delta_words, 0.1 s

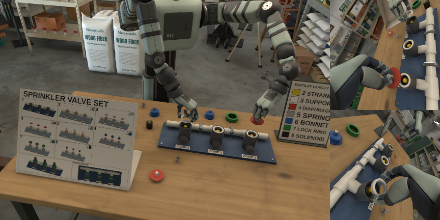R 115 584 765, -1 100 0, 95 1 -33, 40, tips 13 10 105, 20 63 106, 5 63 105, -8 34 54. L 384 542 727, 0 100 -1, 76 1 64, 3, tips 13 -30 104, 20 -46 105, 5 -46 105, -9 -36 47. Base. Camera 707, 3 58 81, 100 -4 0

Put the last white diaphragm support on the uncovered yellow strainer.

R right 1 down 21 near 1 tipaway 0 close 4t500503500i500498500m500499500r500500499 L right 0 tipaway 0 close 3t503487495i498510496m500505497r500500500 B500500500
